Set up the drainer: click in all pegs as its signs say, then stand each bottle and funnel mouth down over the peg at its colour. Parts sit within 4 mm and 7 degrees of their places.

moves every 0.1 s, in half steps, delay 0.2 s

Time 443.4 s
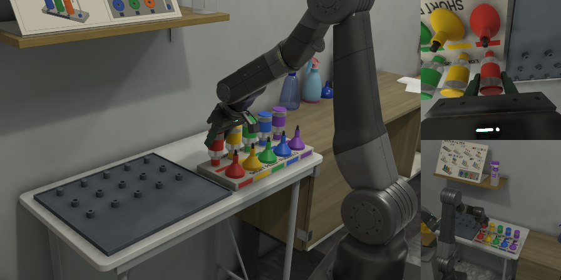C523 R502635569466587537428500431056e558522489

R503484497
R506458494
R516434484
R526426471
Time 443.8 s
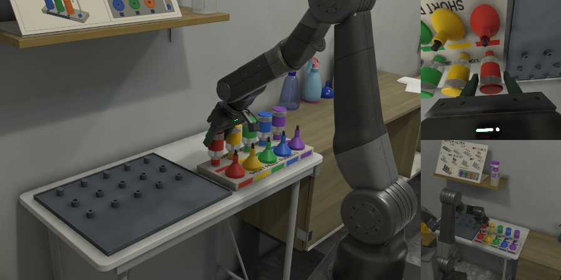C523 R502633569466587536428500431057e559522489

R539432458
R552446445
R558460439
R561468438
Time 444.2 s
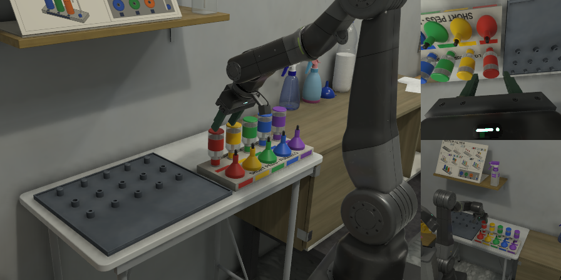C523 R508618562465586537428500431057e570518478

R552476445
R539482458
R525490475
hold
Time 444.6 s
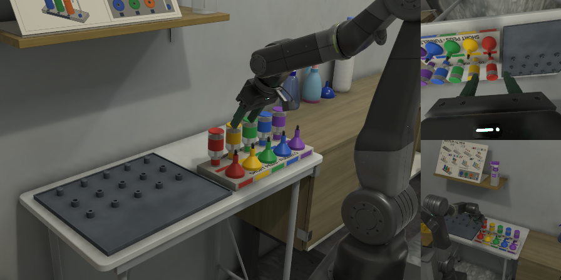C523 R520612550465586537428500431057e585516463

hold
hold
R500498500
hold
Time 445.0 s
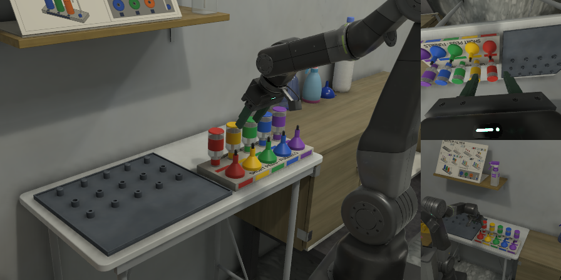C523 R522611548466586537428500431057e589516460

hold
hold
hold
hold
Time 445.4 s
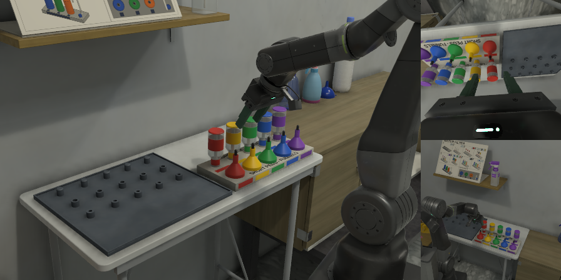C523 R522611548466587536428500431057e589516460

hold
hold
hold
hold
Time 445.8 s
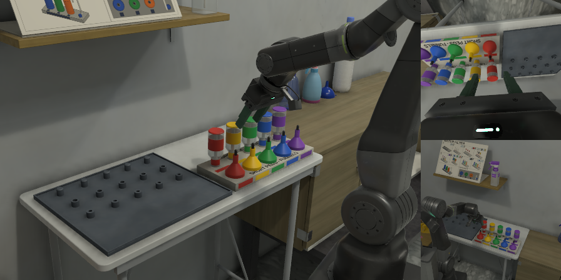C523 R522611548466587536428500431057e589516460

hold
hold
hold
hold
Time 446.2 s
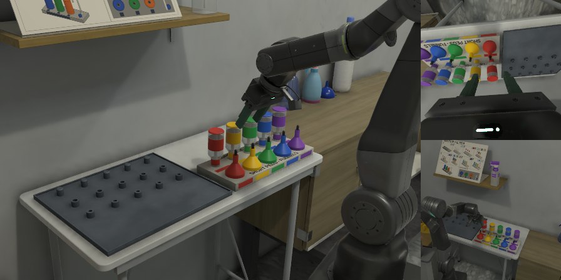C523 R522611548466587536428500431057e589516460

done
